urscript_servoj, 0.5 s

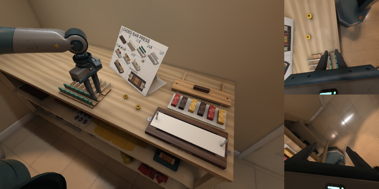R joints 97 85 -92 121 -87 94 -83, 431 -490 126, 0 0 -100, -87 -49 0, 128. L joints 114 65 -117 121 -83 80 -48, 494 370 112, 0 -1 -100, -98 19 0, 31. Torso joints 695. Base. Camera 131 23 562, 67 20 -72, 29 -96 0
servoj([1.6935, 1.4858, -1.5974, 2.1176, -1.5099, 1.6427, -1.4492]) # right
rq_move(0) # right
servoj([1.9960, 1.1409, -2.0450, 2.1045, -1.4563, 1.4048, -0.8452]) # left
rq_move(193) # left
set_torso([0.695])
set_base([0.000, 0.000, 0.0000])

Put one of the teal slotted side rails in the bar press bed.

servoj([1.6923, 1.4842, -1.5985, 2.1164, -1.5116, 1.6419, -1.4489]) # right
servoj([1.9981, 1.3201, -2.0766, 1.9062, -1.5058, 1.4504, -1.2018]) # left
rq_move(207) # left
set_base([0.000, 0.000, 0.0005])
